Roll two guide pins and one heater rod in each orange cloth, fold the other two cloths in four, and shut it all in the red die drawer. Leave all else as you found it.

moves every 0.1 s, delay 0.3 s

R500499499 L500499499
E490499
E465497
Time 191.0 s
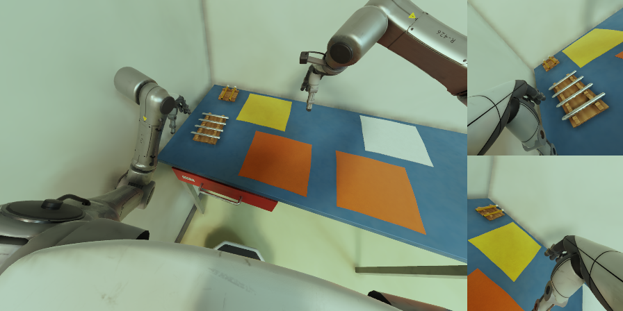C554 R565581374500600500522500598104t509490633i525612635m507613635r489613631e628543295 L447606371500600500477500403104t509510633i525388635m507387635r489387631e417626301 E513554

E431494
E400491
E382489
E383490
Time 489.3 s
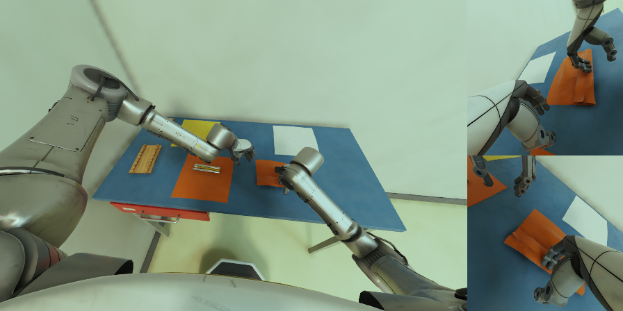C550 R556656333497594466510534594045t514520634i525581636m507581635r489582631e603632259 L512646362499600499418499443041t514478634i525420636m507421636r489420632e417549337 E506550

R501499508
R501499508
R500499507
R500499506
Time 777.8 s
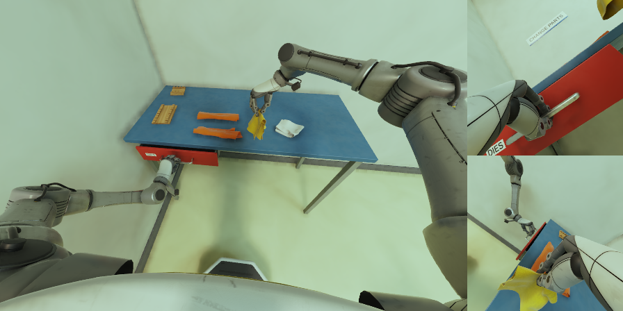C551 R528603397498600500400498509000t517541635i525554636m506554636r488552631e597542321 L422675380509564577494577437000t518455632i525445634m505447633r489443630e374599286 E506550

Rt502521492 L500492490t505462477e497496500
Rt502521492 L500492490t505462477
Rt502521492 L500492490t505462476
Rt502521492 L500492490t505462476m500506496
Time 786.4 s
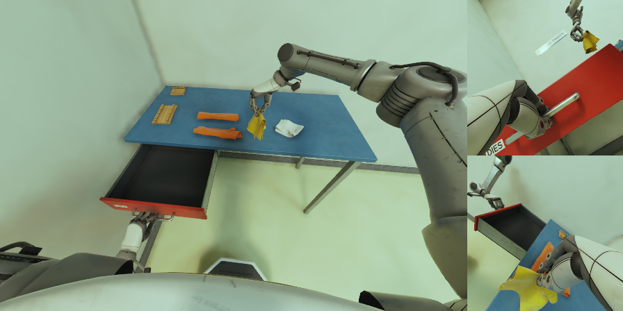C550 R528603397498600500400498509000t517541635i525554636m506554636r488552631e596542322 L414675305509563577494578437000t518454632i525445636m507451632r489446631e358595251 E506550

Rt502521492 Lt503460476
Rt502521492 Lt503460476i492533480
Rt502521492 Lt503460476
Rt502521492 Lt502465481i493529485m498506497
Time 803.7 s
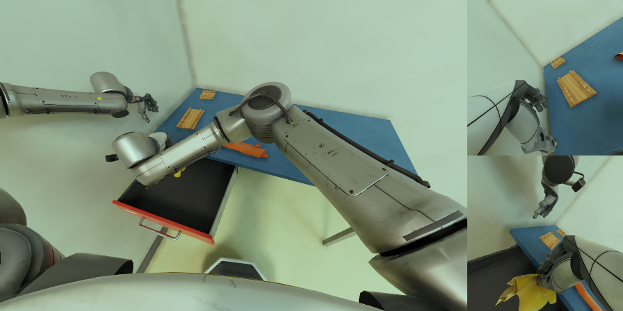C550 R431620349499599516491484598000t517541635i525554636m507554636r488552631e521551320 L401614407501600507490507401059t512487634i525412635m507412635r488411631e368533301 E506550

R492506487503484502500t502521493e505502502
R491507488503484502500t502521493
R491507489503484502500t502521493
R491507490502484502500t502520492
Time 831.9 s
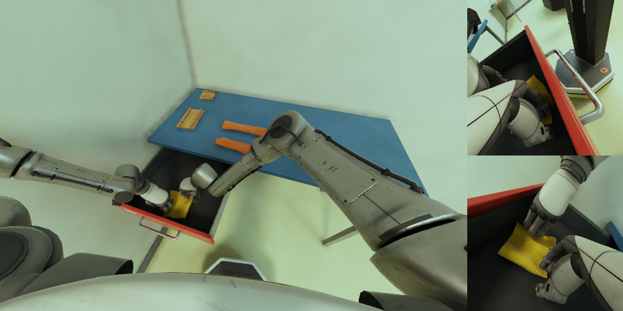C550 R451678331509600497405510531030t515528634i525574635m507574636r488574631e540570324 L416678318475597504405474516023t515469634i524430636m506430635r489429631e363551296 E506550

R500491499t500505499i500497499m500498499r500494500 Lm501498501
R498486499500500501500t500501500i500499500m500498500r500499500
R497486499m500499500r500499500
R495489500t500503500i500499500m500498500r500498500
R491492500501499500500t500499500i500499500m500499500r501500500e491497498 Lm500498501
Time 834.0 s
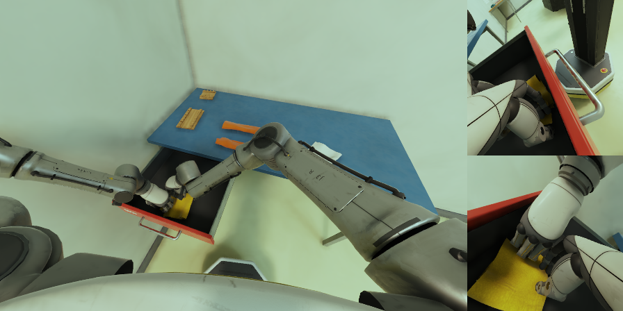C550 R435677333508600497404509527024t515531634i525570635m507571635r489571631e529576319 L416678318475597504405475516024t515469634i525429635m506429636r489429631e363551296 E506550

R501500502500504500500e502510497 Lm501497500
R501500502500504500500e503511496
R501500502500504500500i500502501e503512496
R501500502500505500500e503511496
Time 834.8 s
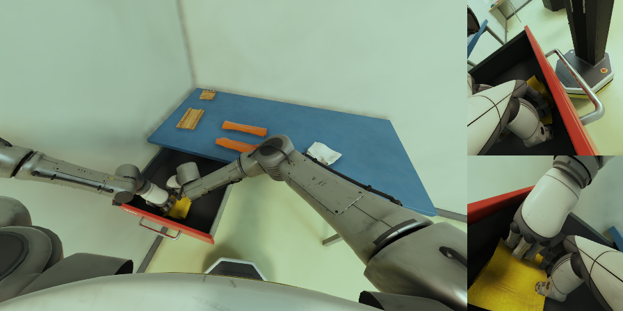C550 R435678335508600496407509536023t515531635i525570635m507571635r489571631e533584317 L416678318475597504405474516024t515469634i525429635m507429635r489429631e363551296 E506550

R501500502500505500500i500503500e501511495 Li501499500m500498501
R501500502500504500500e501511495 Li501499501
R501500502500504500500e500510495
R501499502501504500500 Lm500498502
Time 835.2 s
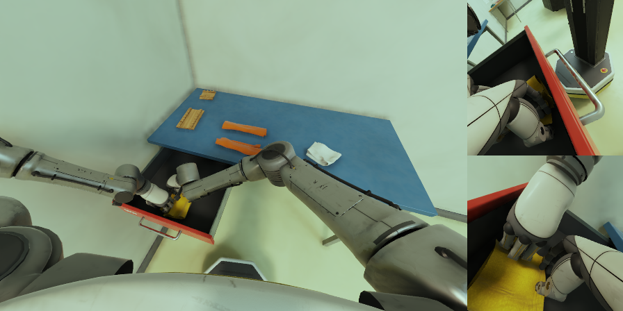C550 R435678336508600496410509542024t515531635i525570635m507571635r489571631e535590315 L416678318475597504405474516024t515469634i525429635m506429635r489429631e363551296 E506550

R501500502501504500500i500502501 Li500498500
hold
hold
Lm501498500
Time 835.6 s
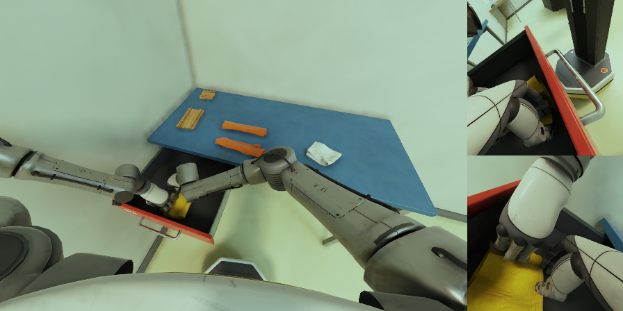C550 R435678337507600496412508547024t515531635i525571635m507571635r489571631e536592314 L416678318475597504405475516024t515469634i525430636m506429636r489429631e363551296 E506550

hold
R501497499 L500499499
R501493499 L500496499
R501490499 L500493499
R501488499i500499500 L500491499i500501500m500499500
R502487498500499500500t500499500i500499500m500501500r500501500 L500490499m499501500
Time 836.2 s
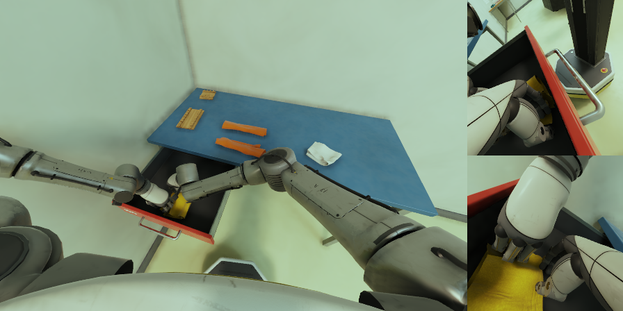C550 R435678337507600496413508548024t515531635i525571636m507571635r489571631e536593313 L416678318475597504405475516024t515469634i525429635m507429636r489429631e363551296 E506550

R504486497500497500500 L500489499
R508485496500496500500i500501500 L499488501m499502499
R512484495500496500500m500501500 L497488502
R516484493500496500500t500499499m500501500r500501500 L496486504
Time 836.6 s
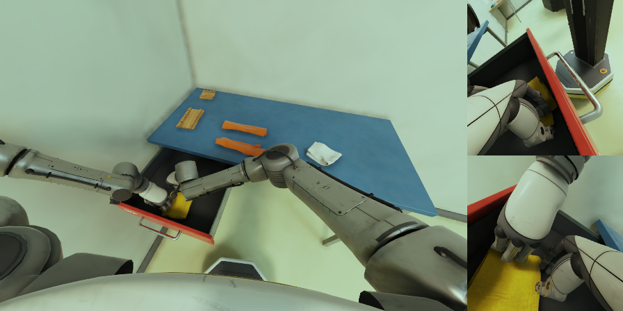C550 R436674337507600496413508548025t515530635i525571636m507571635r489572631e537590315 L415675318475597504405474516025t515469634i525429636m507428636r489429631e363548295 E506550

R520483492500496500500m500501500 L495485504
R522483491499496500500t500498500i500501500m500502500r500502500e521483510 L495484506
R525482490499496499500 L494484507
R520485492500496499500m500501500 L495487505
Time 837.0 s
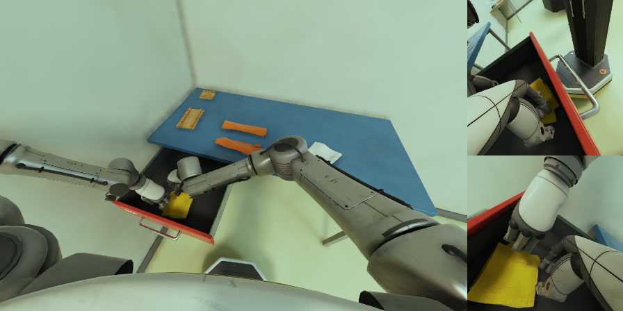C550 R440667335507600497410508543027t515530634i525572636m507572635r489572631e543586319 L414670319475597504405474516024t515469634i525429636m506430635r489429631e362544293 E506550

R510492495 L498493502
hold
R501500499
hold
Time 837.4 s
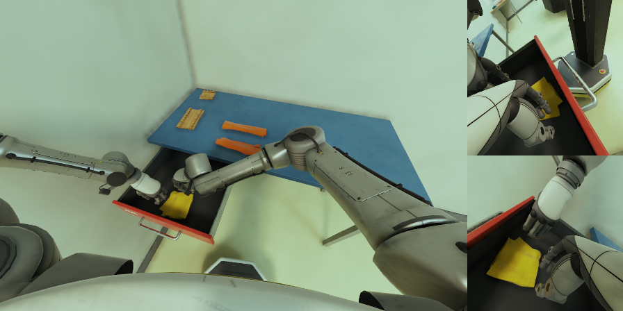C550 R449661332508600497408508537030t515528634i525573636m507574635r489574631e553580323 L411664322475597504405474516024t515469634i525429636m506430635r489429631e361539292 E506550

hold
R507476500501502502500t500499500i500501500m500501500r500501500 L504484501500496500500t500501500i500499500m500499500r500499500
R514454501502504504500 L506470503500492500500t500502500m500498500
R519449501502504505500t500498500i500502500m500502500r500501500 L508464506500491499500e497481489
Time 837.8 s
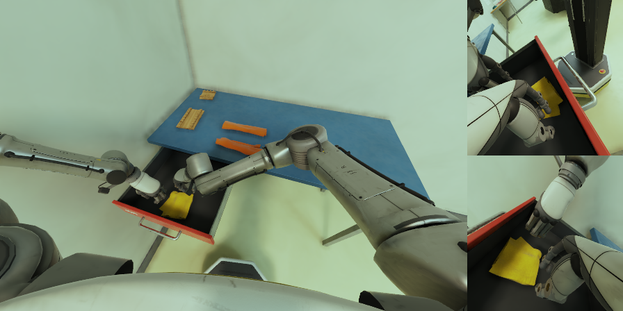C550 R450661332508600497407509537030t515528634i525573636m507574635r489574631e554580323 L411664323475597504405474516024t515469634i525429636m506430635r489429631e361539291 E506550

R522455501502504505500t500499500m500501500 L509465507500491499500t500502500i500498500m500498500r500498500e499483492
R525464504501504503500t500499500m500501500r500501500 L509468510500491500500
R528472505500504502500 L509471511500491500500t500502500m500498500r500498500
R533477507500504500500t500499500i500501500m500501500r500502500e532478501 L509474512500491499500t500501500i500499500
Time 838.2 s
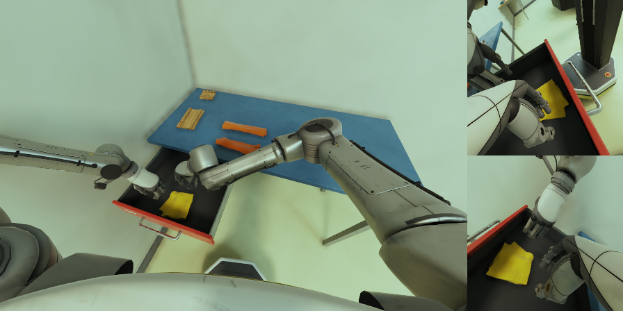C550 R454646333503600499409503541032t515527634i525574636m507575635r489575631e563574325 L412654324475597502403475508026t515471634i525428636m506428635r489428631e360533287 E506550

R538478508500504500500r500501500 L510475513501490499500t500502500i500498500m500498500r500499500
R543479509500504500500t500498500i500502500m500501500r500501500 L511476515501488498500r500499500
R547480511499503500500t500499500i500501500 L512477517501487497500t500502500m500498500r500498500
R551482512499503499500t500499500m500501500r500501500 L513478520502486497500t500502500i500498500r500498500
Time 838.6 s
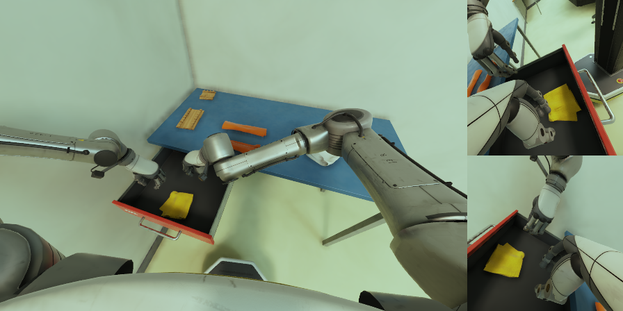C550 R468632336500600500412500547034t514526634i525576636m507576635r489577631e581564325 L416640330476597498403476493030t515472634i525426636m506426635r488425631e359527283 E506550

R552485512500504499500t500499500 L513479522502486497500m500498500r500498500
R553487512500504499500i500501500m500501500r500501500e544479482 L514479525502486496500t500502500i500498500m500498500r500498500
R554489512500504500500e542477480 L515480527502486496500e507495512
R553491512500504500500t500499500m500501500r500501500e539479478 L515482528502486497500t500503500i500498500m500498500r500498500
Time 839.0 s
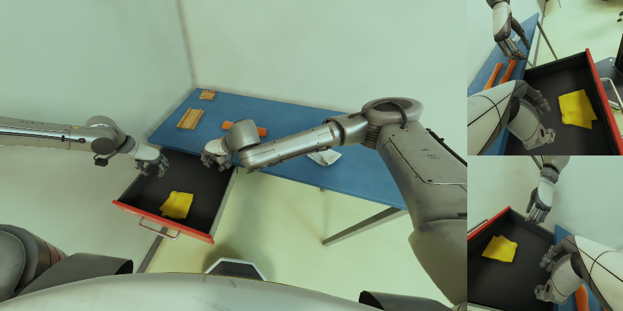C550 R485625340499600500414500551036t514525634i525577636m507577635r489577631e595558322 L420632337480598496405480476034t515474634i525425636m506424635r488424631e359525283 E506550

R553495511499504499500 L515484528502486497500t500502500
R551497510499504499500t500499500i500501499m500501500r500501500 L515487528502486497500t500503500i500497500m500498500r500497500
R550498509500504500500t500499500 L514490528502486497500r500498500
R551499508500503500500 L514494528502487497500t500503500i500497500m500497500r500497500
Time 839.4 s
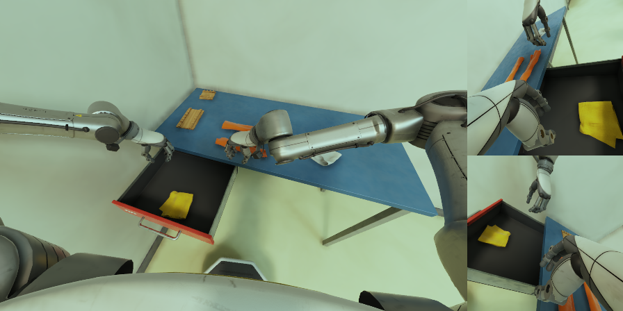C550 R507620346499600500417499556038t514524634i525578636m507578635r489578631e614550313 L426623349486599494411485456038t514476634i525423636m506422635r488422631e361524286 E506550

R553500508500503500500t500499500i500501500m500501500r500501500 L515496527502488497500t500501500i500499500m500498500r500499500
R555500508500504499500e525482472 L515498527502489498500t500502500i500498500m500497500r500498500
R556500508500504499500e521481473 L515499526502491499500m500499500
R555499508500503500500e518482474 L515499527502492499500t500503500i500497500m500498500r500497500
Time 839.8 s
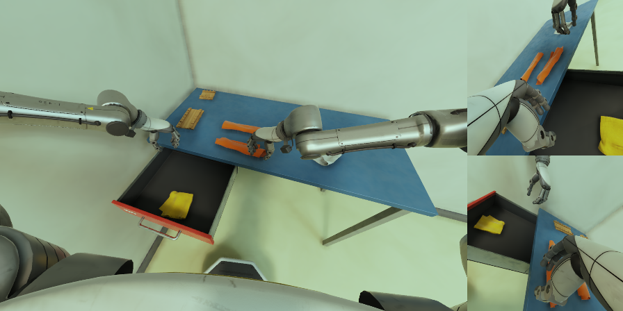C550 R529619350499600500420500560040t514523634i525579635m507579635r489579631e628544301 L432619361492599493422490439043t514479634i525419636m506420635r488419631e364525293 E506550

R555500507500503500500t500499500e515483476 L514499527503492499500t500502500i500499500r500499500
R555500507500504499500 L514499528503492499500t500503500i500498500m500497500r500497500
R554500507500504499500 L514500528502492499500t500501500m500499500r500499500
R552500507500503500500 L514500528502492499500t500503500i499497500m500498500r500497500
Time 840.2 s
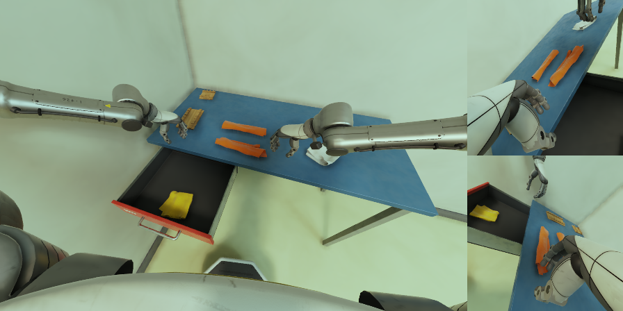C550 R552619354499600500423500564041t514523634i525579635m507580635r489580631e638537288 L439619374495600494431492428047t513481634i525417636m506417635r488417631e369528301 E506550

R551500507500503500500t500499500i500501500m500501500r500501500 L515499528502492499500t500501500i499498500r500499500e520507522
R548500506500504499500 L515499529502492499500t500503500i500497500m500497500r500497500
R545500506500504499500 L515499530502492500500t500501500i500499500m500499500r500499500
R541500506500503499500i500501500 L514499529502492500500t499503500i500498500m500497500r500497500
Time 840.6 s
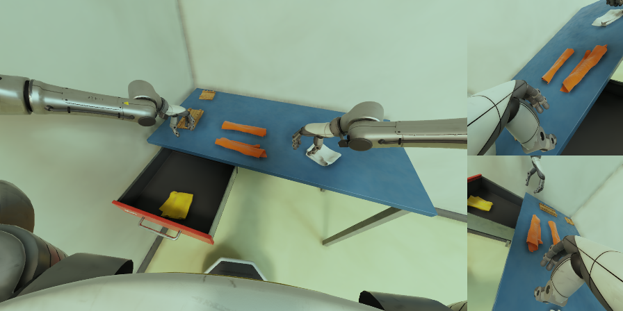C550 R576620358499600500427499568041t514522634i525579635m507580635r489580631e643531278 L445619386498600496440495420052t513483634i525415636m506415635r488415631e375532309 E506550

R538500506500503499500e502502497 L513499527502492499500i500498500
R533501506500503499500e501502499 L508499517
R529502505500503500500e501505500
R526505505500503500500
